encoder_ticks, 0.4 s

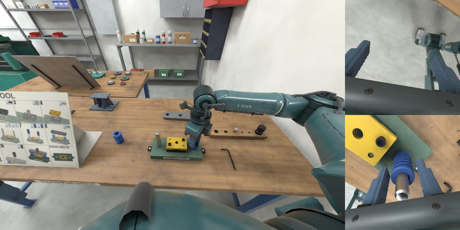R joints 79 50 -84 122 -97 93 -147, 374 -174 78, 0 -1 -100, 63 -78 0, 43. L joints 101 101 -94 134 -86 97 -146, 272 389 134, 0 0 -100, 0 -100 0, 97. Torso joints 419. Base. Head -13 41. Camera 111 -18 475, 73 -16 -66, -22 -98 0
2952,2612,1097,3436,950,3102,378,43,3199,3192,983,3574,1064,3150,384,97,419,0,0,2048,1905,2518

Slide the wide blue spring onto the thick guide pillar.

2988,2610,1127,3440,1000,3138,383,43,3181,3105,980,3578,1064,3124,475,59,419,0,0,2048,1906,2518
